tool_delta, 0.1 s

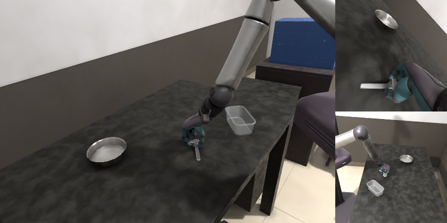R 54 521 668, 7 100 -3, -90 8 43, 16, tips 14 25 124, 16 68 125, 6 45 63, -10 42 56, -22 42 51. Camera 537, -5 48 88, 100 9 0

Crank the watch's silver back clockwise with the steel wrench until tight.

R500495504502500501485t501503500i501497500m500500500r500500500l500500500
